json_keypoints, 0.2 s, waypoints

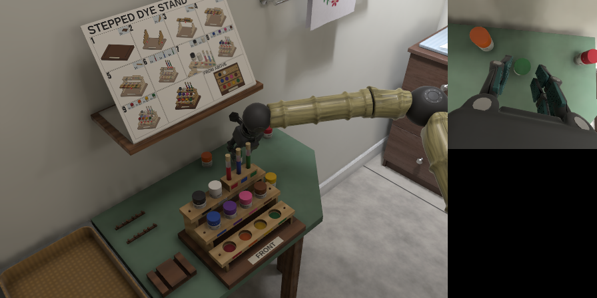R 860 -435 78, 42 -28 -86, -55 -83 0, 48. Base. Camera 315 522 976, 42 -65 -63, -86 -51 -4
{"arm": {"points": [809.6, -401.6, 181.2, 878.6, -406.7, 77.5, 841.2, -463.2, 77.5]}, "base": [0.0, 0.0, 0.000]}

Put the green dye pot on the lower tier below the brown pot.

{"arm": {"points": [819.2, -407.6, 162.6, 888.1, -412.7, 58.9, 850.8, -469.2, 58.9]}, "base": [-0.1, 0.0, 0.000]}
